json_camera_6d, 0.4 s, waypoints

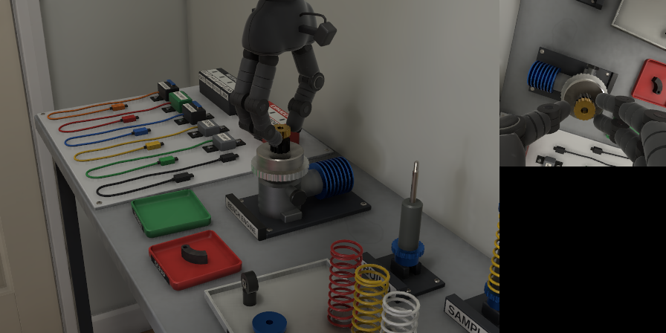R 43 -60 987, 2 89 45, -74 31 -59, 30, tips 0 -27 177, 15 26 178, -15 26 178. Camera 529, -1 -90 -45
{"arm": {"position": [0.043, -0.060, 0.987], "rotation": [0.670, 0.324, -0.668, -0.742, 0.312, -0.593], "gripper": 0.030, "thumb": [0.000, -0.027, 0.177], "index": [0.015, 0.026, 0.178], "middle": [-0.015, 0.026, 0.178]}}

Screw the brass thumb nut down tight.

{"arm": {"position": [0.041, -0.060, 0.987], "rotation": [0.999, -0.029, 0.024, 0.034, 0.450, -0.893], "gripper": 0.031, "thumb": [0.000, -0.027, 0.177], "index": [0.015, 0.026, 0.178], "middle": [-0.015, 0.026, 0.178]}}
